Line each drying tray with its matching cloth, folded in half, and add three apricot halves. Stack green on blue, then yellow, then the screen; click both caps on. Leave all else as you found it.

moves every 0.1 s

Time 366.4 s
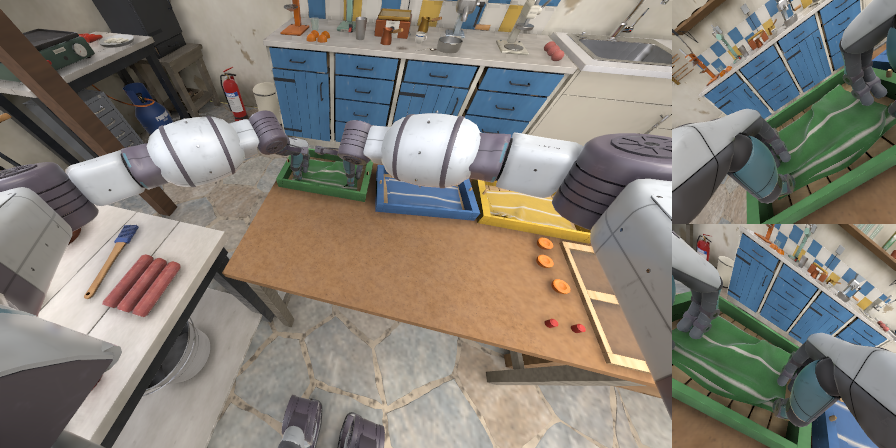C555 R517641397500600500525500597022t522537653i530579654m506580655e603559306 L470642410500600500474500403022t521463653i530421655m506420655e371577315 E515554

R500494500 L500494500
R500491500 L500492499501499500500
R500489499501500501500 L500490499
R500488499e504492499 L500488499
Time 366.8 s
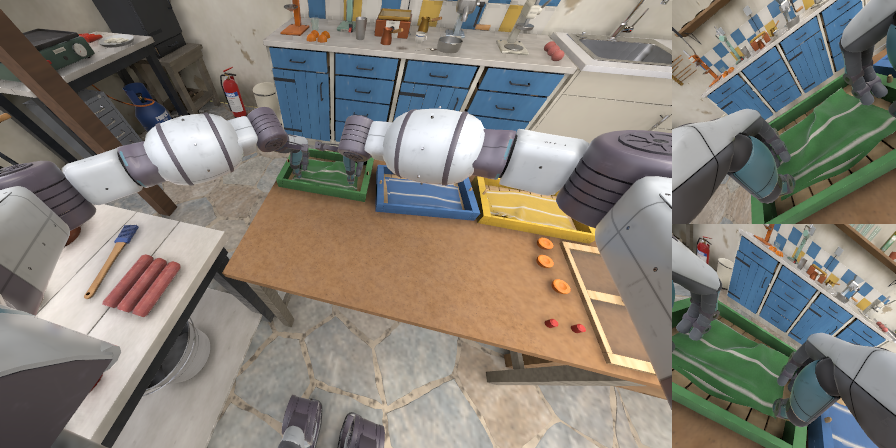C555 R517637397499600500525500597022t522537653i530579654m506580655e604558306 L470639409500600501475501403022t521463653i530421655m506420655e370577315 E515554

R500485499e503489500 L500483499
R500481499 L500479498
R500479498 L499477498
R500478498 L500476498
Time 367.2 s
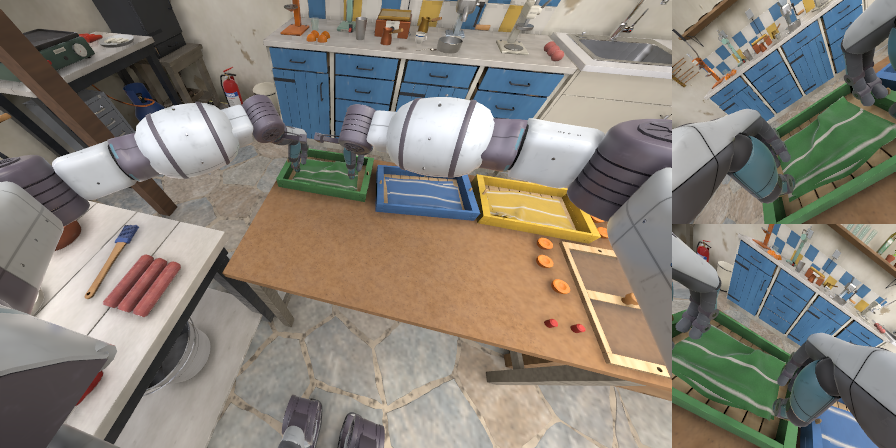C555 R517630396499600501525500597022t522537653i530579654m506580655e605554306 L470631409500600501475501403022t521463653i530421655m506420655e369574315 E515554

R499477498 L500476498
R499479498e502486501 L500477499
R500485499 L499482499
R500491499 L500489499e498493501
